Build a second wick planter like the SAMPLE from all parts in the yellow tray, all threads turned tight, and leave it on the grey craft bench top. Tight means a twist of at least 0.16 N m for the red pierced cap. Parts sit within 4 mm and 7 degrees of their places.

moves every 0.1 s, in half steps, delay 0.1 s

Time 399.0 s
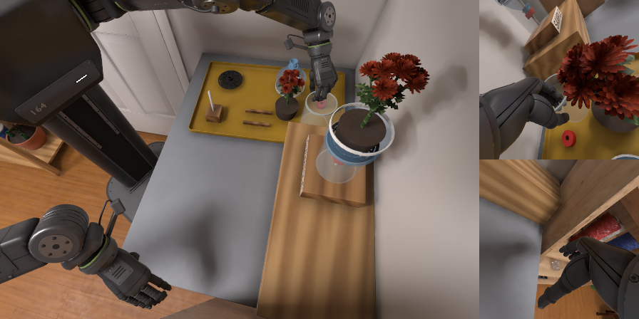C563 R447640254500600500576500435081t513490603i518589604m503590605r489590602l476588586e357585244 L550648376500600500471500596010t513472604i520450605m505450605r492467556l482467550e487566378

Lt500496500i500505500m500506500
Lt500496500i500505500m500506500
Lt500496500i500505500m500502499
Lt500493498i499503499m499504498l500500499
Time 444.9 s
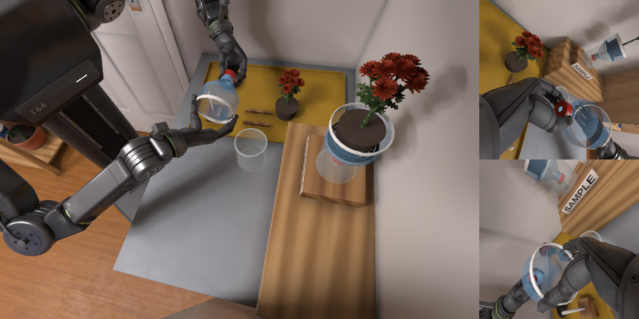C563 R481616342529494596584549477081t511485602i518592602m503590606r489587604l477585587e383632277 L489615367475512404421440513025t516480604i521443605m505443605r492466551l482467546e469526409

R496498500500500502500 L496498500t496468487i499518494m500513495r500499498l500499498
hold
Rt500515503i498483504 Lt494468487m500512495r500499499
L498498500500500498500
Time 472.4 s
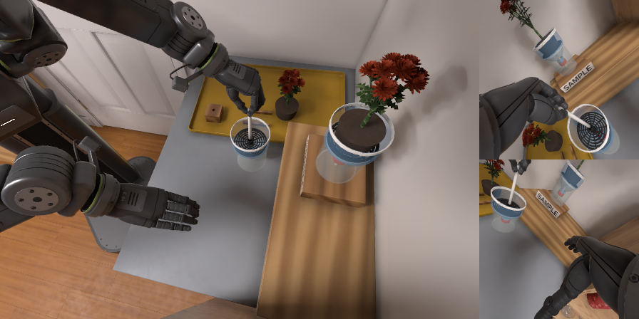C563 R458615282499600503600501491081t513472592i518606593m503607594r490607591l475603573e365574255 L501610335511599494404512524000t513467604i520457605m506454605r492465550l482466546e421521327

L496522501
L498530501
L498540501e524530479
L498548501
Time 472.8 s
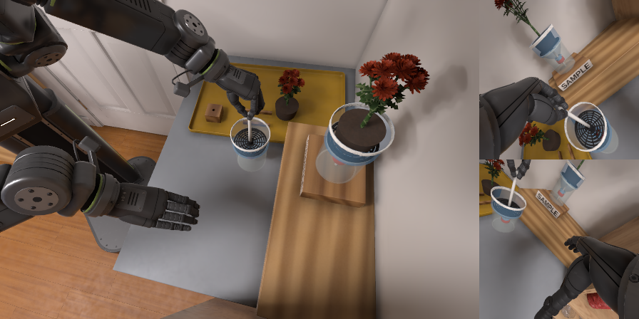C563 R458615282499600503600501491081t513472592i518606593m503607594r490607591l475603573e365574255 L500614335511599495404512524000t513467604i520457605m506454605r492465550l482466546e422524324

L496552501
L496552501
L496548501
L496542501
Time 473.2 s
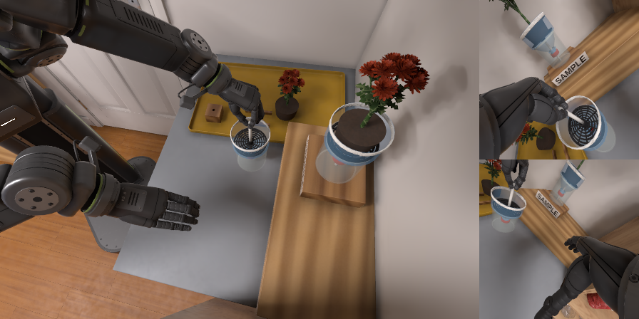C563 R458615282499600503600501491081t513472592i518606593m503607594r490607591l475603573e365574255 L501623335511599494404512524000t513467604i520457605m506454605r492465550l482466546e427531320

L496536501
L496534501
L496534501e518530489
L498534501i499501500m499505498l500499499
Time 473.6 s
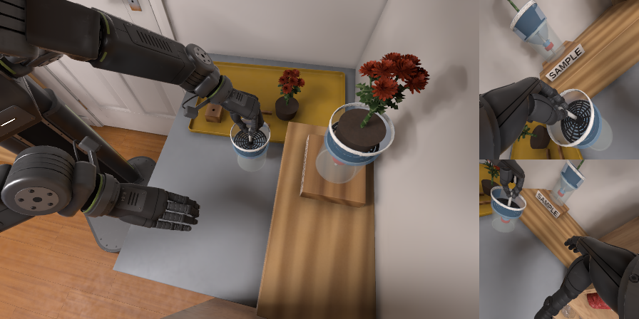C563 R458615282499600503600501491081t513472592i518606593m503607594r490607591l475603573e364574255 L500630335511599494404512524000t513467604i520457605m506454605r492465550l482466546e430538316

L498532501
L498528501
hold
L496506499
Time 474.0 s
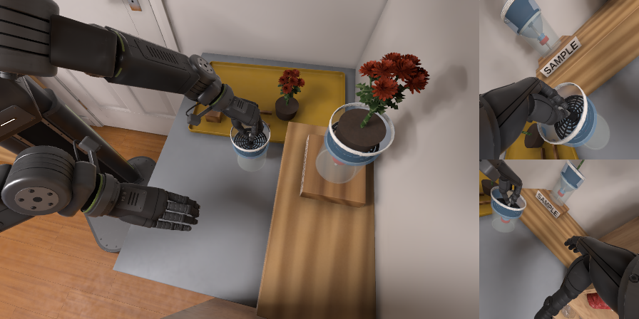C563 R458615282499600503600501491081t513472592i518606593m503607594r490607591l475603573e364574255 L501637335511599494404512524000t513467604i520456605m505454605r492465550l482465545e433543314

hold
hold
hold
L498500501t499496499m500503499
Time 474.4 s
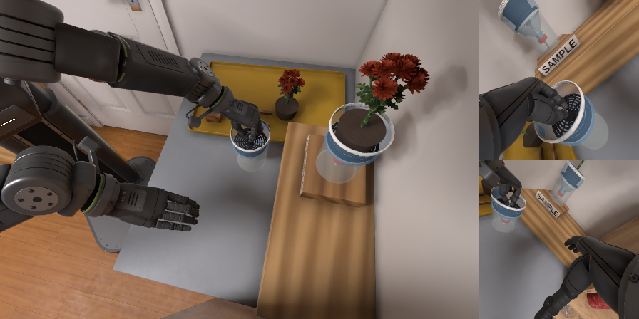C563 R458615282499600503600501491081t513472592i518606593m503607594r490607591l475603573e364574255 L500638335511599494404512524000t513467604i520456606m505454605r492465550l482465545e433544314

L498502501t500499500i500501500m500501500
Lt500501500i500499500m500499500
Lt500501500i500498500
Lt500502500i500497500m500498500
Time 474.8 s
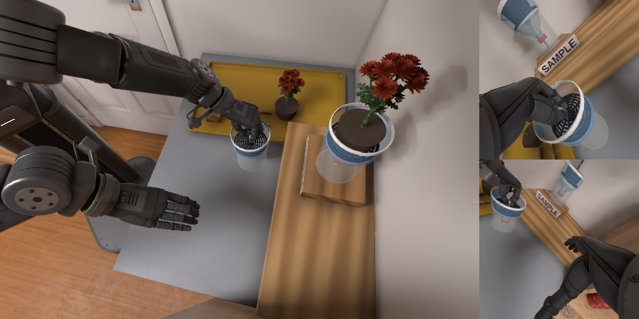C563 R458615282499600503600501491081t513472592i518606593m503607594r490607591l475603573e364574255 L500638335511599494404512524001t513468605i520455606m505453606r492465550l482465545e434544314

L496494501t500503500i500497500m500497500
L498478501t500506500i500493500m500494500r500500501l500500501
L498456501m500496500r500501502
L498434501t500503500i500496500r500502503e475442525
